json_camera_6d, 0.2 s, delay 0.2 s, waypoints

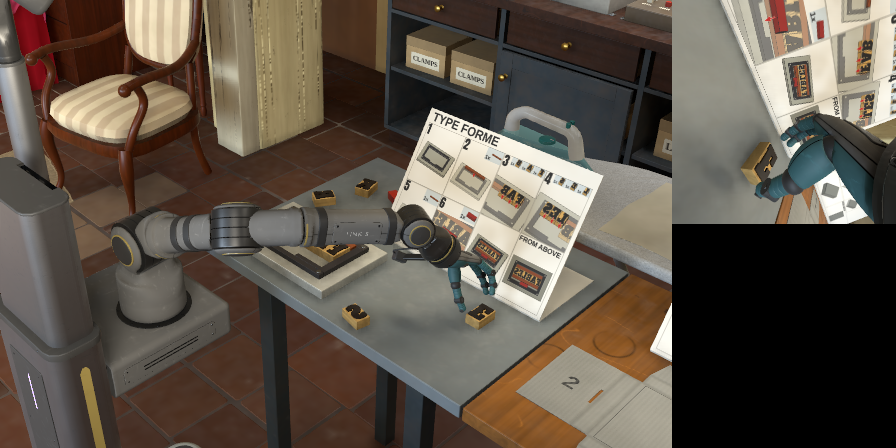R 265 140 1636, 30 93 21, 73 -37 57, 63, tips 13 2 105, 18 77 105, 4 77 105. Base. Camera 1044, 0 -84 -53
{"arm": {"position": [0.265, 0.140, 1.636], "rotation": [-0.609, 0.016, 0.793, 0.735, -0.366, 0.571], "gripper": 0.063, "thumb": [0.013, 0.002, 0.105], "index": [0.018, 0.077, 0.105], "middle": [0.004, 0.077, 0.105]}, "base": [0.000, 0.000, 0.000]}

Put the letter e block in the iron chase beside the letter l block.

{"arm": {"position": [0.275, 0.170, 1.647], "rotation": [-0.608, 0.017, 0.793, 0.734, -0.367, 0.571], "gripper": 0.063, "thumb": [0.013, 0.001, 0.105], "index": [0.018, 0.077, 0.105], "middle": [0.004, 0.078, 0.105]}, "base": [0.000, 0.000, 0.000]}
